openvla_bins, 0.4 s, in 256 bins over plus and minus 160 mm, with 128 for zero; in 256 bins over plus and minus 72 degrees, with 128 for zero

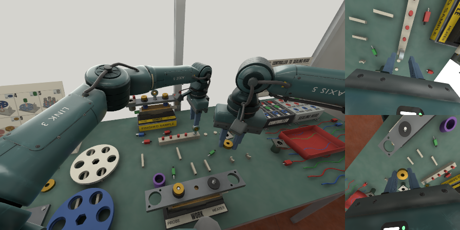R 164 85 404, 0 79 61, -97 -15 19, 27. L 96 21 595, 0 80 60, -23 -58 78, 35. Base. Camera 482, 0 -80 -60

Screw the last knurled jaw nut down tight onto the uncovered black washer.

111 133 114 128 92 101 0 128 128 128 128 128 128 82 128 128 128
